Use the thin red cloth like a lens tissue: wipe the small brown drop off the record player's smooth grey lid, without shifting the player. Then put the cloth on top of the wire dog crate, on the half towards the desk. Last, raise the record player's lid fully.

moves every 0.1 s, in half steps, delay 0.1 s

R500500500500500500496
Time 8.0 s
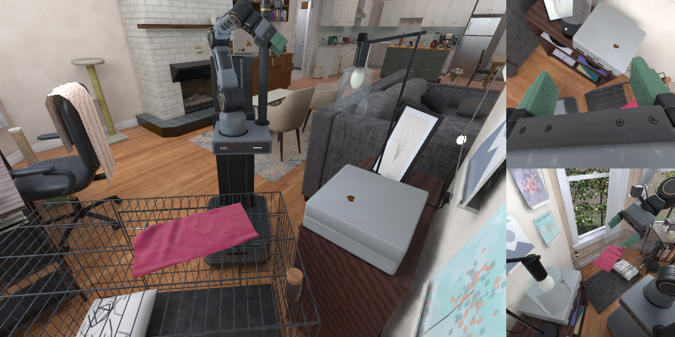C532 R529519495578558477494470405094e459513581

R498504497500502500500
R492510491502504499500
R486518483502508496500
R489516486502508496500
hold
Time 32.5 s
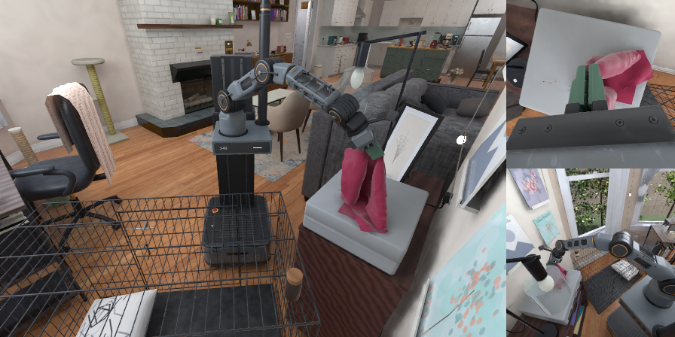C532 R603592416566572478467501406002e518537491

R496570505
R494568506
R494568506
R495564503
R497558502
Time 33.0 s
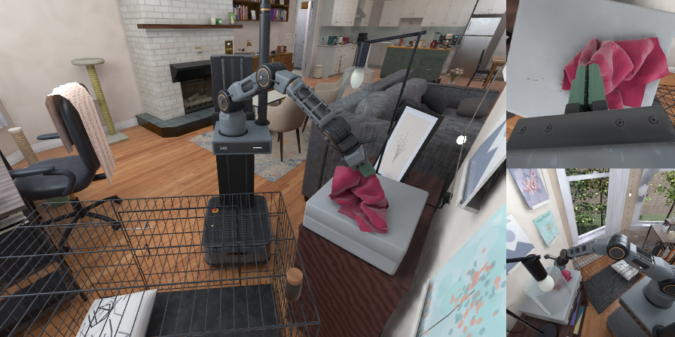C532 R602610418565572478468500405002e519541489

R497554502
R498550501499500498500
R498544501
R498542501
R498538501
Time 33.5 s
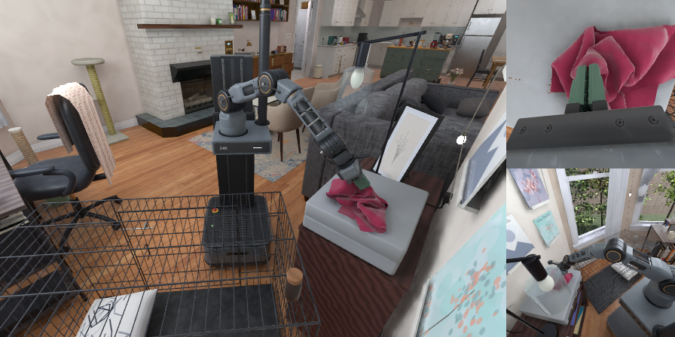C532 R601623418566572477468500405002e521547487

R500536500
R500534500
R500532500
R500528500
R500522500
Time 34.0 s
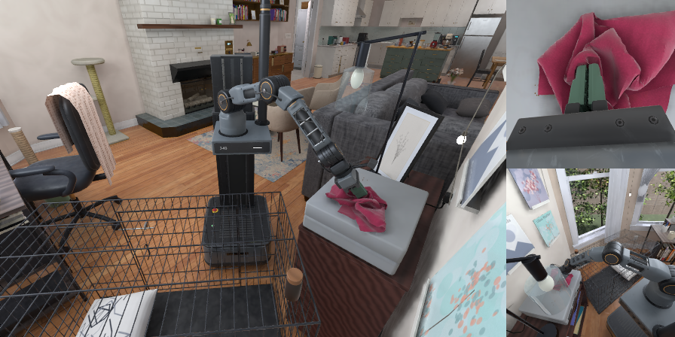C532 R601632418566572477468500405002e522552485

R500514500
hold
hold
hold
hold
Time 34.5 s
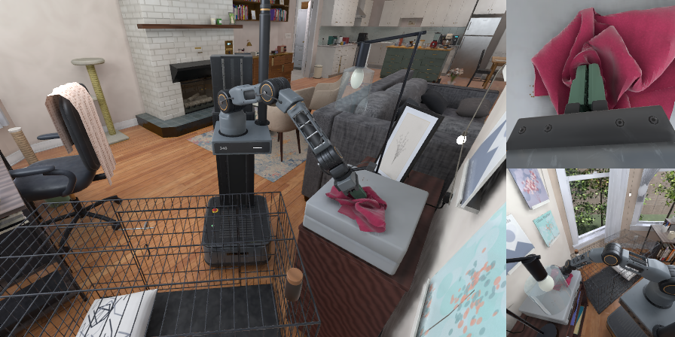C532 R601634418566572477468500405002e523554485

hold
hold
hold
hold
hold
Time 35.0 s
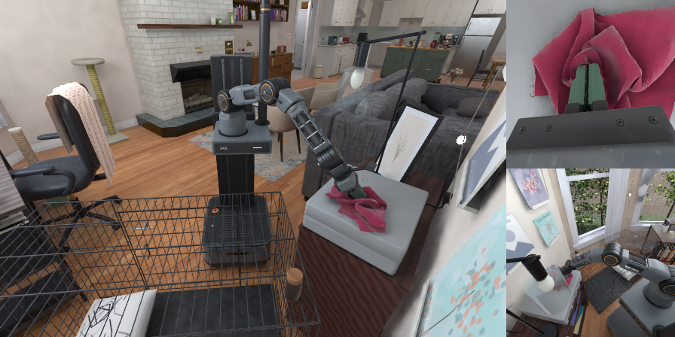C532 R601634418566572477468500405002e523554485

hold
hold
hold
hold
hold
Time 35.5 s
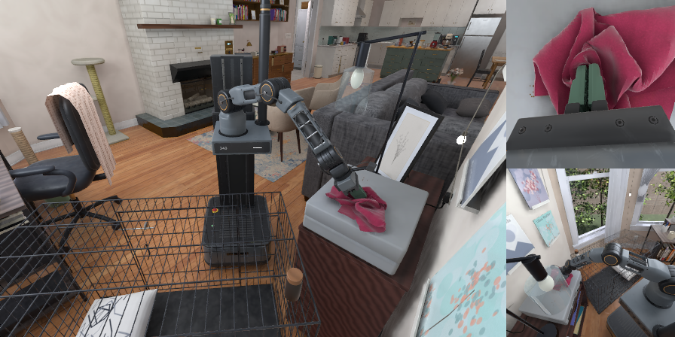C532 R601634418566572477468500405002e523554485

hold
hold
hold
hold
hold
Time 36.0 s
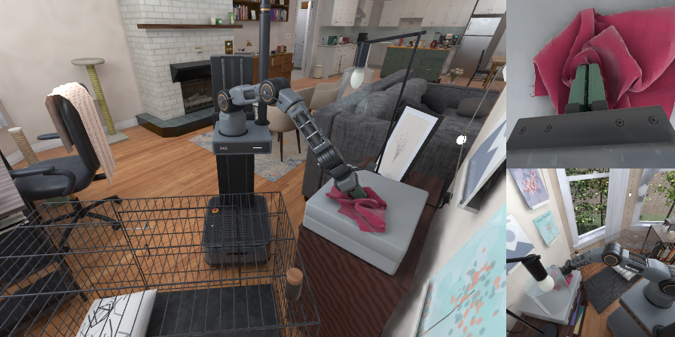C532 R601634418566572477468500405002e523554485

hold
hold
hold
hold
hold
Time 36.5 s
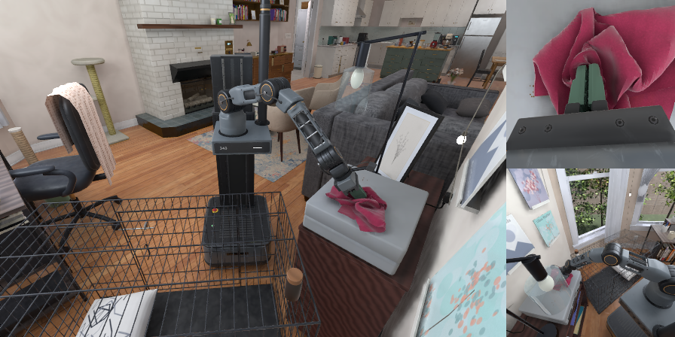C532 R601634418566572477468500405002e523554485

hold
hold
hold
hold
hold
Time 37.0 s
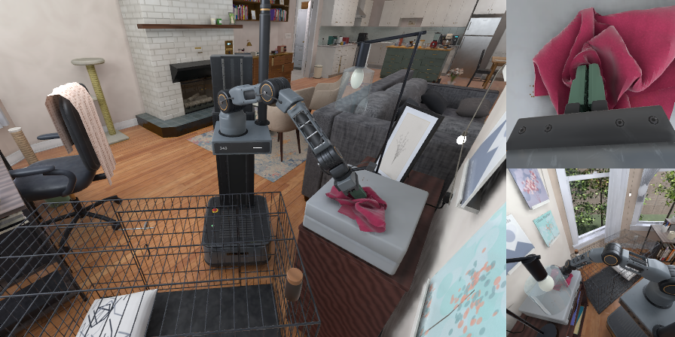C532 R601634418566572477468500405002e523554485

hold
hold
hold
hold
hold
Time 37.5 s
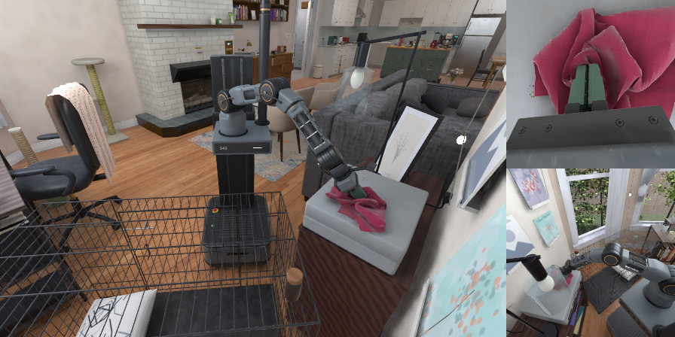C532 R601634418566572477468500405002e523554485

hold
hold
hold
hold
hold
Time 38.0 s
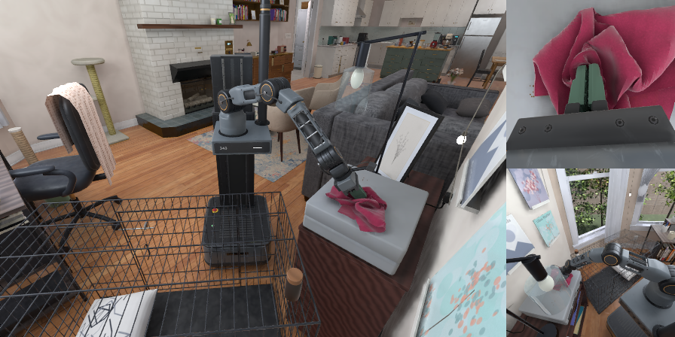C532 R601634418566572477468500405002e523554485

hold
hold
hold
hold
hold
